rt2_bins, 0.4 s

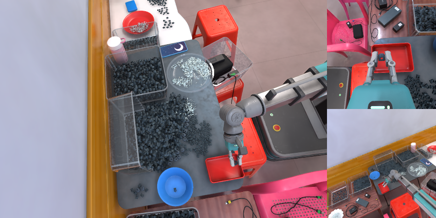R 679 298 97, -4 76 -65, 100 5 0, 15. Camera 893 387 865, 4 -42 -91, -99 11 -10

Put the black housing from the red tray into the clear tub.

0 162 81 139 147 129 111 255
